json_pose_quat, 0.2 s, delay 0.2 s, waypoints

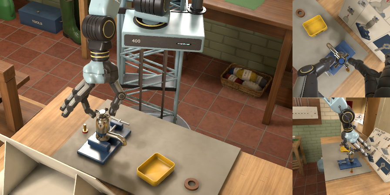R 691 -132 166, 35 6 -94, 31 -95 5, 41, tips 0 -34 176, 30 125 157, 0 31 178, -30 125 157. Base. Camera 1825 45 1144, -78 -2 -63, -6 100 4
{"arm": {"position": [0.691, -0.132, 0.166], "rotation": [0.004, -0.971, -0.157, -0.178], "gripper": 0.041, "thumb": [0.000, -0.034, 0.176], "index": [0.030, 0.125, 0.157], "middle": [0.000, 0.031, 0.178], "ring": [-0.030, 0.125, 0.157]}, "base": [0.000, 0.000, 0.000]}

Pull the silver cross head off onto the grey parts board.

{"arm": {"position": [0.690, -0.131, 0.168], "gripper": 0.034, "thumb": [0.000, -0.028, 0.176], "middle": [0.000, 0.026, 0.178]}}
